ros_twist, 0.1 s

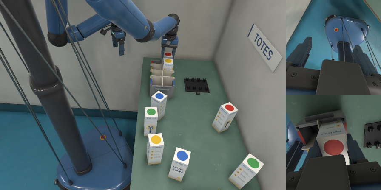R 572 86 154, 0 -1 -100, 87 -50 0, 55. L 295 215 199, 0 0 -100, 0 -100 0, 94. Base. Camera -41 -747 806, 34 63 -70, 89 -45 3

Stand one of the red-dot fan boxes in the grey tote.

right_twist: {linear: {x: -0.001, y: -0.001, z: -0.017}, angular: {x: 0.00, y: 0.00, z: 0.00}}
right_gripper: {position: 0.049}
left_twist: {linear: {x: 0.000, y: 0.000, z: 0.000}, angular: {x: 0.00, y: 0.00, z: 0.00}}
left_gripper: {position: 0.094}
cmd_vel: {linear: {x: 0.000, y: 0.000}, angular: {z: 0.00}}
